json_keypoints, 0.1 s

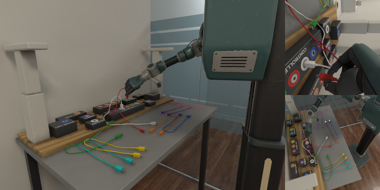R 546 -369 152, 70 -10 -71, 18 98 3, 2, tips 16 33 124, 16 57 126, 7 44 66, -10 42 59, -22 41 53. Base. Camera 114 625 402, 31 -92 -23, -95 -31 -1
{"arm": {"points": [461.8, -356.8, 236.8, 543.6, -380.2, 151.5, 547.6, -358.2, 152.2], "thumb": [16.1, 33.3, 123.9], "index": [16.3, 57.2, 126.1], "middle": [6.8, 44.1, 66.0], "ring": [-9.9, 41.9, 58.7], "little": [-21.7, 40.7, 53.3]}, "base": [0.0, 0.0, 0.000]}

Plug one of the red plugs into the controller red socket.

{"arm": {"points": [461.5, -366.6, 209.3, 547.7, -392.3, 129.3, 551.1, -372.6, 129.1], "thumb": [17.1, 39.0, 122.3], "index": [17.1, 51.0, 124.3], "middle": [6.7, 44.0, 65.4], "ring": [-10.0, 41.2, 58.5], "little": [-21.1, 40.6, 52.7]}, "base": [-0.1, 0.0, 0.000]}
